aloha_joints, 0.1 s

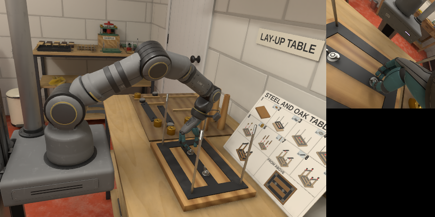R joints 9 53 29 76 -19 78 -148, 492 62 66, 25 -13 -96, -95 14 -27, 17, tips 13 25 104, 20 54 105, 5 54 106. Torso joints 581. Base. Camera 90 -668 571, 32 86 -40, 95 -31 9
[0.161, 0.933, 0.506, 1.323, -0.333, 1.360, -2.580, 0.21, 0.013, 0.025, 0.104, 0.020, 0.054, 0.105, 0.005, 0.054, 0.106, 0.581, 0.000, 0.000, 0.000]

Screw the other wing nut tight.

[0.182, 0.954, 0.473, 1.323, -0.210, 1.275, -2.314, 0.21, 0.013, 0.025, 0.105, 0.020, 0.054, 0.106, 0.005, 0.054, 0.105, 0.581, 0.000, 0.000, 0.000]
